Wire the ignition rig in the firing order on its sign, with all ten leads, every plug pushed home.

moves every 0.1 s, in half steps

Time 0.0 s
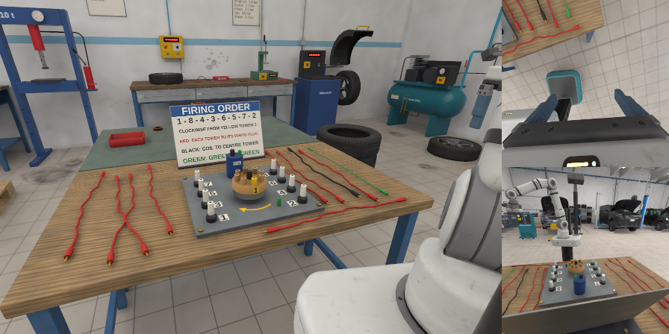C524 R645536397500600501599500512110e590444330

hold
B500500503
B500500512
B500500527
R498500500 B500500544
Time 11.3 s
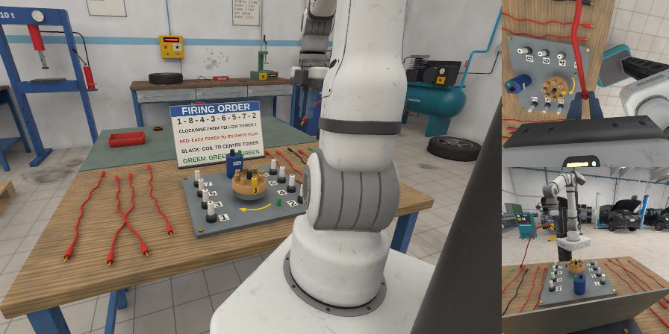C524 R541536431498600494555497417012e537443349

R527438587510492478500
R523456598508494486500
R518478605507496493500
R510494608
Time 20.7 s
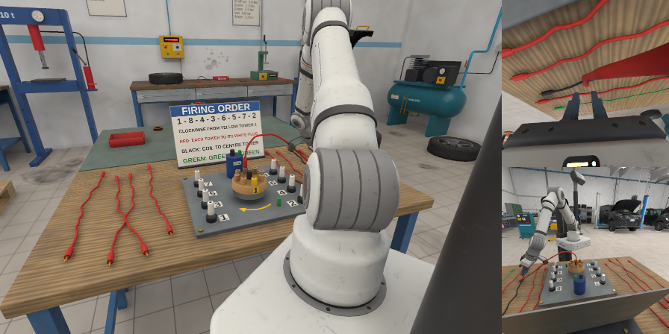C524 R578600482550586509485499599021e543481413

R509510503498498498500
hold
hold
hold
hold
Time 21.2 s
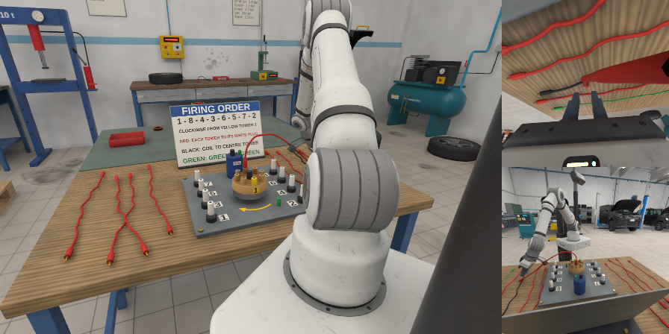C524 R579601482551586508484500599021e543483414

hold
R504504501500498510500
R509508503497496521500
R513514504494496527500
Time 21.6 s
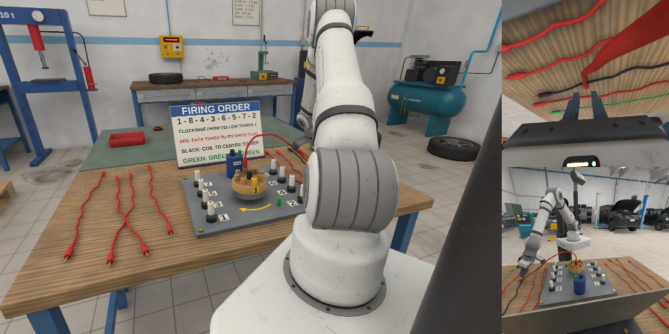C524 R580602482542590508482500598021e546482413

R513518504494498527500
R513522504496498527500
R513524504496496525500
R512530502499498516500
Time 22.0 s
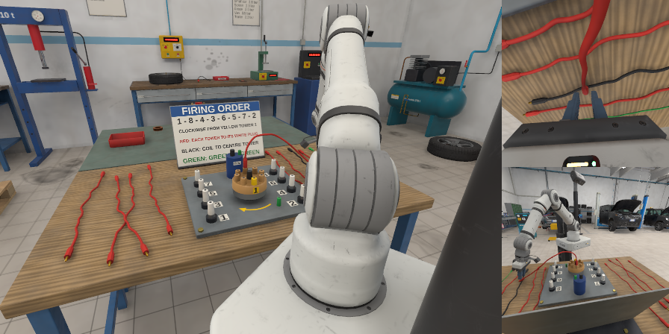C524 R583607483524597505480499598021e553485414

R508536501
R504530501
R502520502
hold
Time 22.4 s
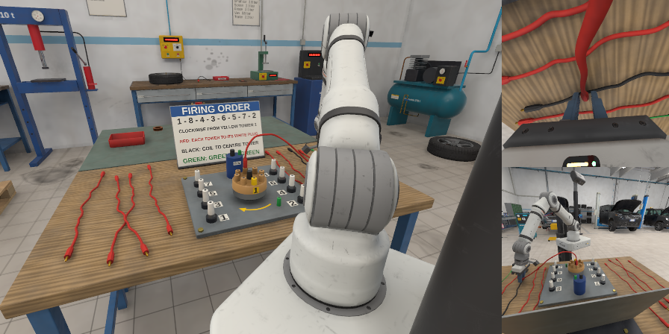C524 R584612484523597506481499598021e555489416

hold
R500500500
R500500500500498500478
hold
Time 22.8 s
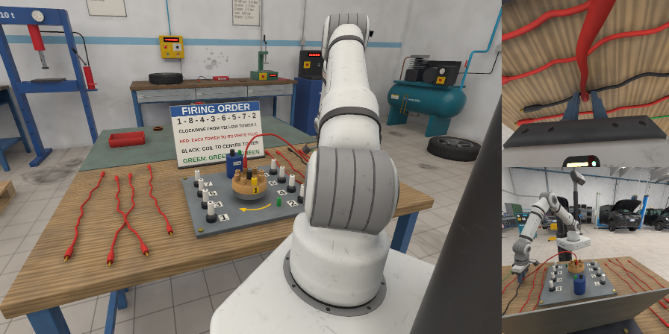C524 R584612484523597506480499598021e555489417

hold
hold
hold
hold
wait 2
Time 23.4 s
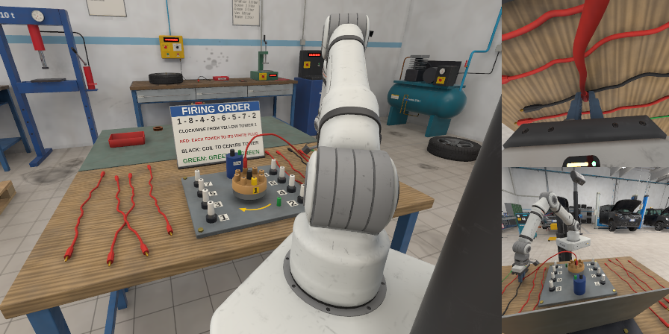C524 R584612484523597506480499598013e555489417

R500484500
R498466498498500500500
R485450496495498507500
R469446495492496514500
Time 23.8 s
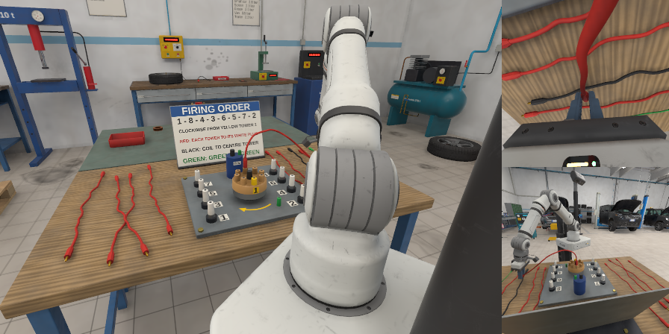C524 R582605483520598504479500598013e555486414

R452458494490494522500
R440472492489492528500
R436478493487490533500
R436474495487490533500
